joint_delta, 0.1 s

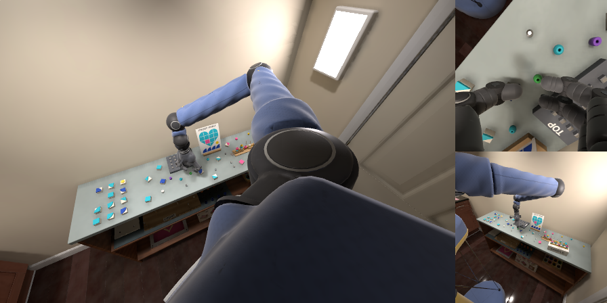R joints 75 65 -102 111 -68 -15 124, 596 -441 67, -1 -1 -100, 98 18 -1, 24, tips 0 -24 159, 15 23 160, -15 23 160. Torso joints 916. Base. Head -58 48. Camera 98 -77 879, 35 -57 -75, -85 -52 0

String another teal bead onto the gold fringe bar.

R497450499482499495460499t500500500i500500500m500500500 B500500500
